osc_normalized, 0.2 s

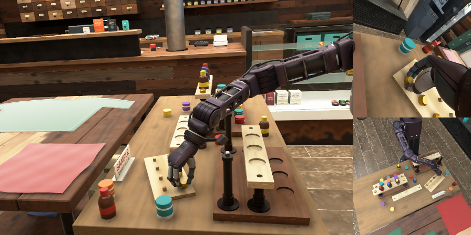R 548 196 27, 0 -1 -100, 64 77 0, 17, tips 13 23 104, 20 51 105, 5 53 105, -8 34 55, -18 33 49. Base. Camera 297 849 477, 34 -87 -34, -94 -34 -7

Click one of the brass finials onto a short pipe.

[0.000, 0.000, 0.009, 0.000, 0.000, 0.000, 0.98, 0.000, 0.000, 0.000, 0.000, 0.000, 0.000, 0.000, 0.000, 0.000, 0.000, 0.000, 0.000, 0.000, 0.000, 0.000, 0.000, 0.000, 0.000]
